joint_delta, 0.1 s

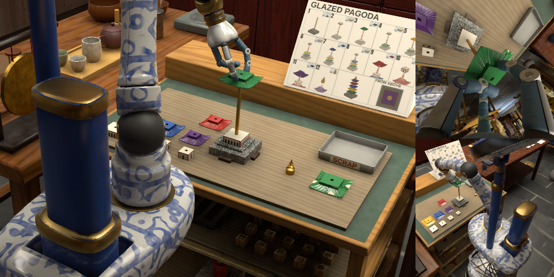R joints -43 25 -39 93 -13 71 101, 509 -8 1064, -1 -47 -88, 0 -88 47, 42, tips 0 16 116, 33 14 148, -32 15 148. Torso joints 523. Base. Camera -944 -722 1777, 76 42 -50, 50 -87 4

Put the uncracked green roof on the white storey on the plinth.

R499503501511501487505485t500500501i489499498m511498498 B500500500
